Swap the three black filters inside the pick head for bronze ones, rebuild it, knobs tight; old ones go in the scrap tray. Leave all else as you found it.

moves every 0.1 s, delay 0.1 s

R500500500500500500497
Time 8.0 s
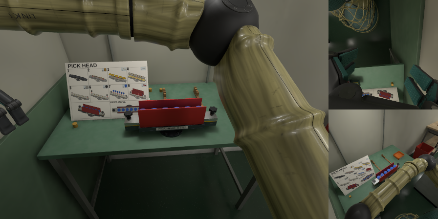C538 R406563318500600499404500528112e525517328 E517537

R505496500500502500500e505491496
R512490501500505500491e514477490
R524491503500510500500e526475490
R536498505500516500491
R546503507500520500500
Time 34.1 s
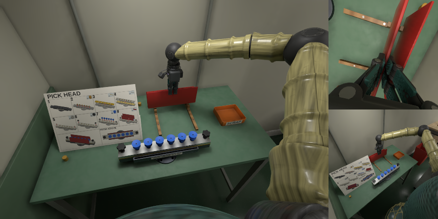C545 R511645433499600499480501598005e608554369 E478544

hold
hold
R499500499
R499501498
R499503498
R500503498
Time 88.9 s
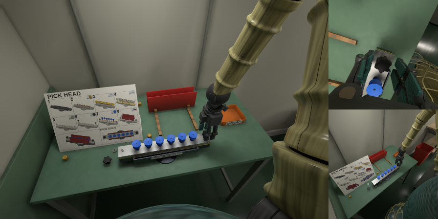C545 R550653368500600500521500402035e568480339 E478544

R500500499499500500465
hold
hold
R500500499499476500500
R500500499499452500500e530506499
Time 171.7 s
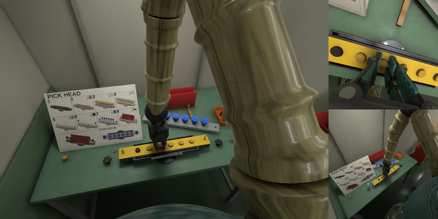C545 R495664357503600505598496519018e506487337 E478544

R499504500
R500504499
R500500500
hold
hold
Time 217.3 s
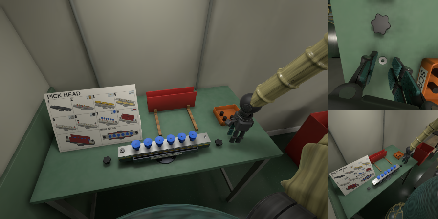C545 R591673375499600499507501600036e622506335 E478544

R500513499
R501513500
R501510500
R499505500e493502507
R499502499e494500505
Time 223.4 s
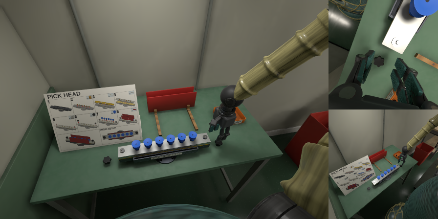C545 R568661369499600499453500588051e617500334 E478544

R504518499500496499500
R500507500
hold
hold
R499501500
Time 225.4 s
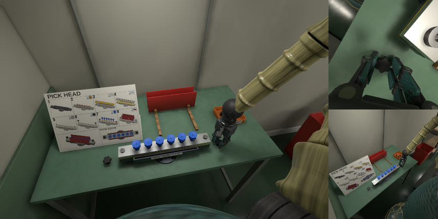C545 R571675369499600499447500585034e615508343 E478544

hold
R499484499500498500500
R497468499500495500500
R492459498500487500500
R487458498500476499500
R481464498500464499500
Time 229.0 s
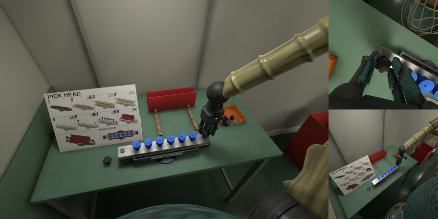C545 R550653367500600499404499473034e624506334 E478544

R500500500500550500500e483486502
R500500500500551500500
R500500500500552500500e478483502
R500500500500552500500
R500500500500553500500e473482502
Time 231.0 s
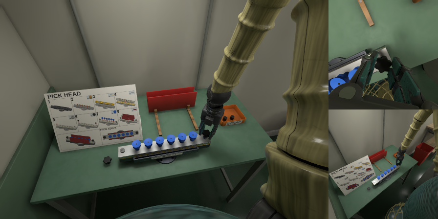C545 R551653368500600500575500433034e556478338 E478544

R500500500500550500500
R500500500500550500500
R500500500500551500500
R500500500500551500500
R500500500500550500500
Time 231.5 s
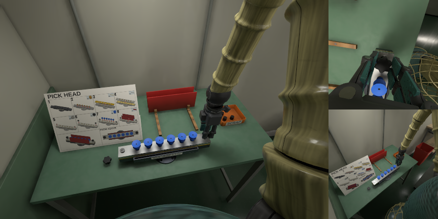C545 R551653368500600500486500401034e555478338 E478544

R500499500500539500500
R500498500500522500500
R500497500500509500500
R500497500500503500500
hold
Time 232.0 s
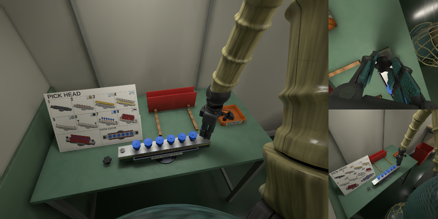C545 R551653368500600500448500415034e555478338 E478544

hold
R500499499500500500500
hold
hold
hold
R500499499500500500500
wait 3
R500500500500500500517
hold
hold
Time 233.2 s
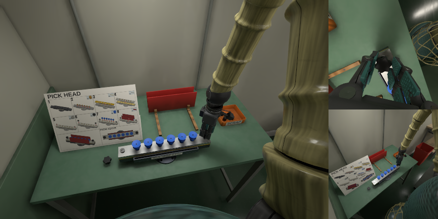C545 R551653368500600500447500415044e555478338 E478544

hold
R499499499500499500500
R499499499500481500500
R500500500500458500500
R501500501500447500500
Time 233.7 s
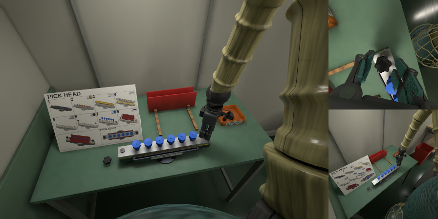C545 R551653368500600500467500406051e559479338 E478544

R501500501500445500500
R500500500500445500500
R499499499500445500500
R499499500500445500500
R500500500500445500500e537510499
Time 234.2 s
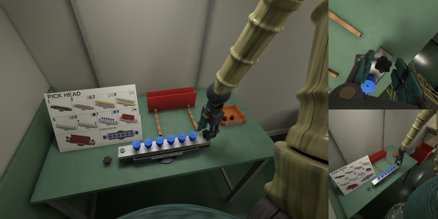C545 R551653368500600499567500426051e577481338 E478544

R500500500500445500500
R499500499500445500500
R499500499500445500500
R500500500500445500500e545520497
R500500500500445500500
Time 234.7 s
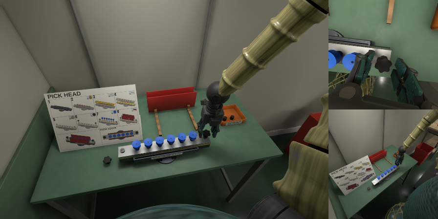C545 R550653367500600499597500523051e601491336 E478544

R499500500500446500500
R499500499500448500500
R499500500500449500500
R500500500500450500500
R499499500500450500500
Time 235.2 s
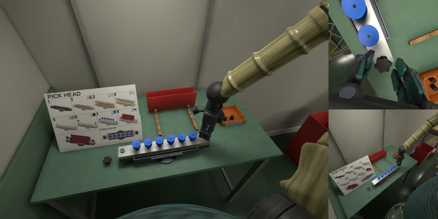C545 R550653367500600499531501595051e618501335 E478544

R499499499500449500500
R500500499500449500500
R500500500500450500500
R499500500500450500500
R499500500500450500500
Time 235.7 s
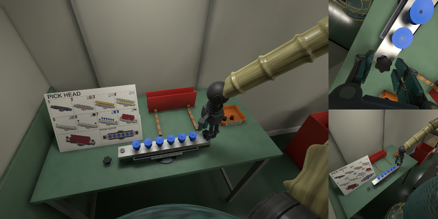C545 R550653367499600499438500579051e627509333 E478544

R499500499500449500500
R500500499500449499500
R500500500500461499500
R499500500500478500460
R499499500500491500460
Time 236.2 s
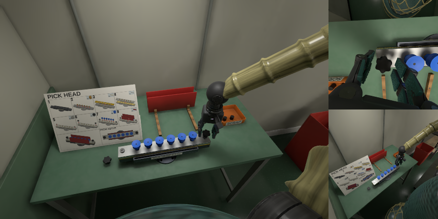C545 R550653367500600499400500506051e631514333 E478544

R500499499500497500460
R500499499500500500490
R500499499500501500490
R500499499500514500490
R500499500500535500500
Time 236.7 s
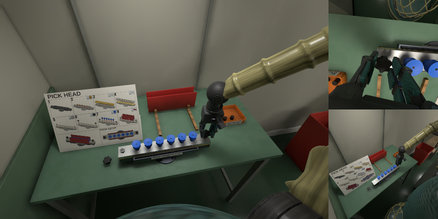C545 R550653367499600499400499504034e631513333 E478544

R500499500500547500500
R500499500500551500500
R500499500500552500500
R500499500500551500500
R499499500500551500500
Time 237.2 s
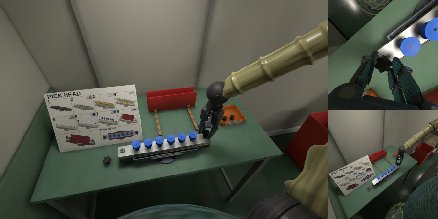C545 R550653367499600499441501581034e625508334 E478544

R499499500500551500500
R499499500500551500500e482484502
R499499500500550500500
R499499500500550500500
R499499500500552500500
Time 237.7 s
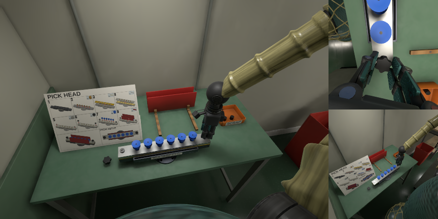C545 R550653367499600499534501594034e616500335 E478544

R499499500500553500500e471481502
R499499501500553500500
R499499501500554500500
R500499501500556500500e459479504
R500499501500556500500
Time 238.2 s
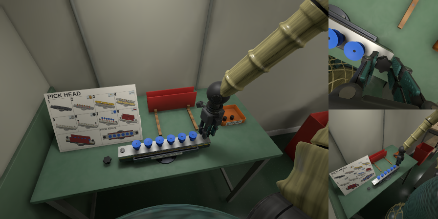C545 R550653367499600499598501519034e597489337 E478544

R500499501500556500500
R500499501500556500500
R500499501500556500500e453486502
R500499501500556499500
R500499501500556499500
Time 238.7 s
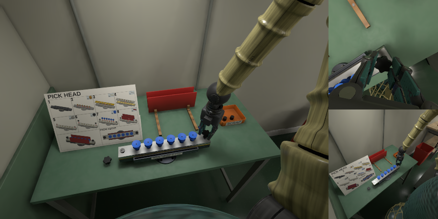C545 R550653367499600499563500422034e573481338 E478544

R500499500500555499500
R501499500500555499500
R501499500500556499500
R501499500500546499500
R501499500500526499500
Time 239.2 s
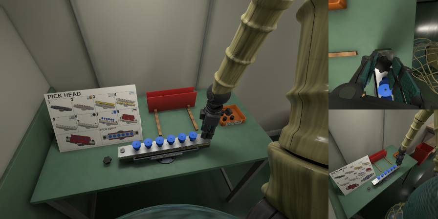C545 R551653368500600500463500407034e559479339 E478544

R501499500500511499500e499500499
hold
hold
hold
R500500500500500500500
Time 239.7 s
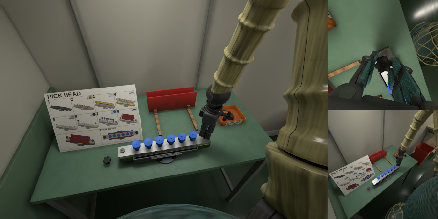C545 R550653368500600500448500414034e559479339 E478544

hold
hold
hold
R500500500500500500500
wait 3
R500500500500500500517
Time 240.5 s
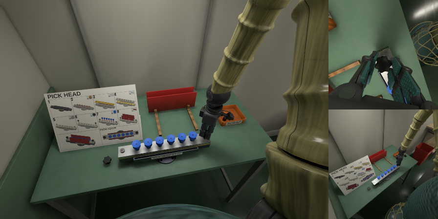C545 R551653368500600500448500415034e559479339 E478544

hold
hold
hold
R499499499500494500500
R500499499500473500500
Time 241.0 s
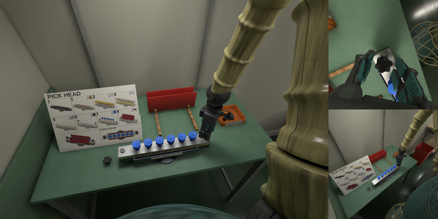C545 R550653368500600500451500413051e560479338 E478544

R501499500500453499500
R501500500500445500500
R499500500499444500500
R499499500500445500500
R500499500500445500500
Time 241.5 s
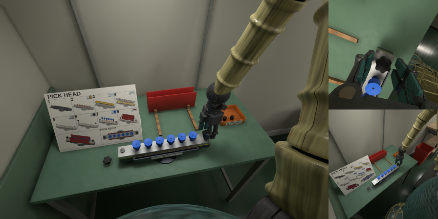C545 R550653368500600499547500412051e576481338 E478544

R500500499500445500500e543513498
R500500500500445500500
R499500500500445500500
R499500500500445500500
R500500499500446500500e538520497
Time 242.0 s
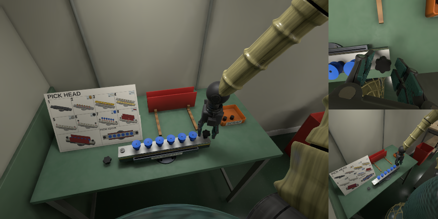C545 R550653367500600499600500500051e601491337 E478544

R500500500500447500500
R499500500500447500500
R499500500500447501500
R500500499500448500500
R500500499500449500500
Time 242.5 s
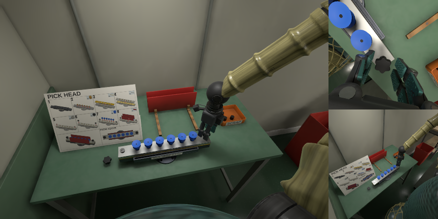C545 R550653367500600499552501585051e618502335 E478544

R498499500500450500500
R499499500500450500500
R500500499500450500500
R500500500500449500500
R499500500500449500500
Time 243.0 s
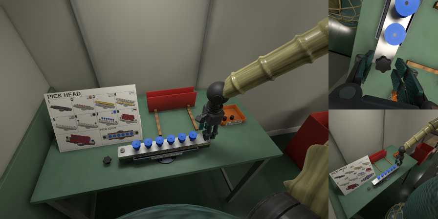C545 R550653367499600499458501591051e627509334 E478544

R499500500500450500500
R500500499500450500500
R500499499500449500500
R499500500500451500500
R499500500500466500500
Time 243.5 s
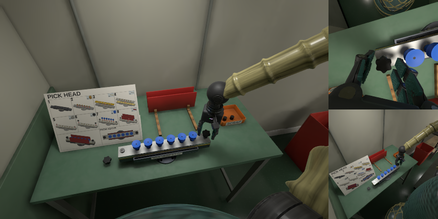C545 R550653367499600499401499517051e633515333 E478544

R499500500500483500460
R500499499500493500460
R500499499500498499460
R500500499500500499465
R500500499500503500500
